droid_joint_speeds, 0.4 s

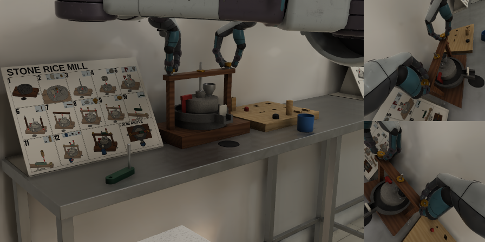R joints 119 52 -88 113 66 -64 45, 737 -130 238, 1 0 -100, 92 38 1, 20, tips 21 38 153, 34 78 154, 9 78 154. L joints 121 52 -91 109 84 -55 13, 735 123 243, 2 1 -100, -69 72 -1, 20, tips 22 -38 153, 34 -78 155, 9 -78 154. Torso joints 433. Base. Camera -373 957 419, 76 -60 -25, -62 -78 0

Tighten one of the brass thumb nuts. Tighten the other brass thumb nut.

[0.07, -0.28, -0.07, 0.03, -0.37, -0.94, 1.53, 0.96, 0.000, 0.000, 0.000, 0.000, 0.000, 0.000, 0.000, 0.000, 0.000, -0.43, -0.21, 0.59, -0.51, 0.87, -0.61, -1.95, 0.96, 0.000, 0.000, 0.000, 0.000, 0.000, 0.000, 0.000, 0.000, 0.000, -0.002, 0.000, 0.000, 0.000]
